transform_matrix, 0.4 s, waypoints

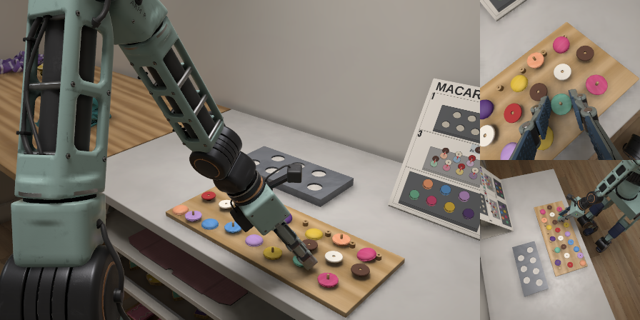R 479 -98 842, 41 -37 -84, -68 -74 -1, 35. Camera -259 -383 1421, 78 43 -44, 47 -88 -3
matrix: 0.612 -0.677 0.408 0.479 -0.568 -0.736 -0.368 -0.098 0.550 -0.007 -0.835 0.842; gripper: 0.035

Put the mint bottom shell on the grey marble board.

matrix: 0.619 -0.668 0.413 0.483 -0.560 -0.745 -0.363 -0.096 0.550 -0.007 -0.835 0.858; gripper: 0.027
